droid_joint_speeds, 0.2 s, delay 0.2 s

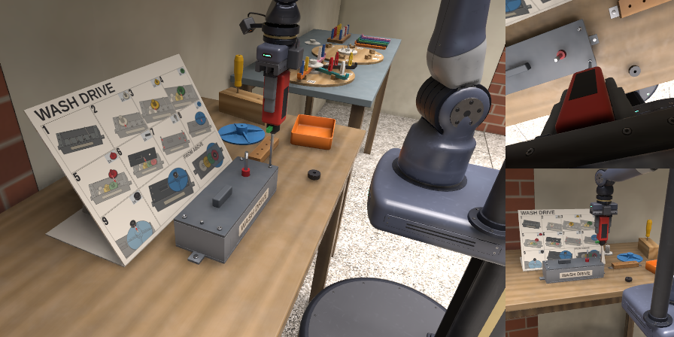R joints -27 16 94 -1 70 29, 396 171 223, 1 -1 -100, -2 -100 1, 42. Torso joints 496. Base. Camera 154 855 493, 33 -79 -51, -91 -41 4

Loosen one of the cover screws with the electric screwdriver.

[0.00, 0.02, 0.02, 0.00, -0.04, 0.00, 0.71, -0.001, 0.000, 0.000, 0.00]
